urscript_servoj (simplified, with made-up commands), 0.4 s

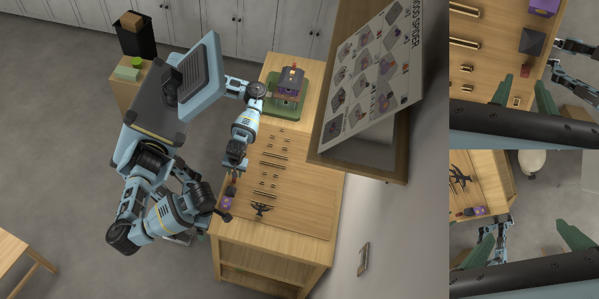R joints 170 77 -113 110 -66 115 -144, 357 -431 385, 1 1 -100, 0 -100 -1, 110. L joints 105 8 -95 106 81 -86 7, 365 -40 87, -1 0 -100, -100 3 1, 40. Torso joints 436. Base. Camera 562 -924 1634, -15 54 -83, 97 25 -1
right: servoj([2.9627, 1.3467, -1.9697, 1.9284, -1.1573, 2.0116, -2.5076])
right: rq_move(0)
left: servoj([1.8260, 0.1375, -1.6542, 1.8493, 1.4053, -1.5083, 0.1219])
left: rq_move(162)
set_torso([0.436])
set_base([0.000, 0.000, 0.0000])

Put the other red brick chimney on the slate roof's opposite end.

left: servoj([1.8164, 0.1350, -1.6602, 1.8436, 1.3928, -1.4990, 0.1205])
set_base([0.000, 0.000, -0.0004])
